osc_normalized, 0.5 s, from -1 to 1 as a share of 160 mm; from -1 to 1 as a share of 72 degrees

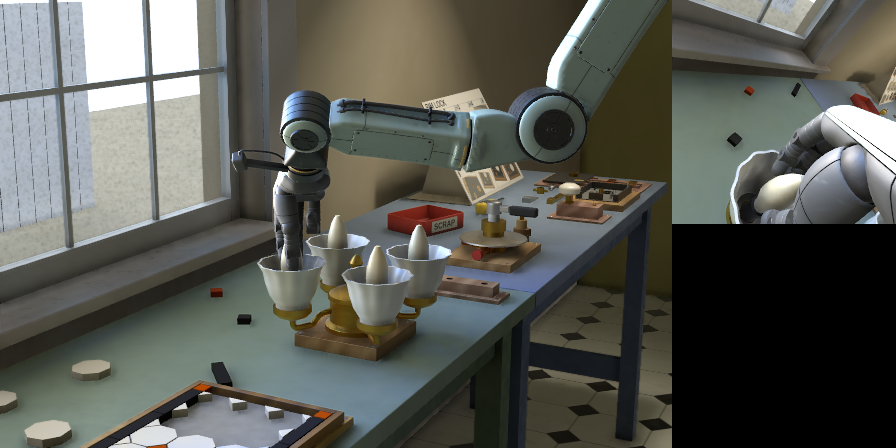R 636 -166 954, 0 0 -100, 0 -100 0, 36, tips 19 29 149, 31 84 150, 8 83 150, -13 49 77. Base. Camera 712 1388 1377, -9 -97 -23, -100 10 0

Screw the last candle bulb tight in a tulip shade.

[-0.009, -0.001, 0.003, -0.004, 0.002, 0.544, 0.37, 0.000, 0.000, 0.000, 0.000, 0.000, 0.000, 0.000, 0.000, 0.000, 0.000, 0.000, 0.007, 0.000, 0.000, 0.000]
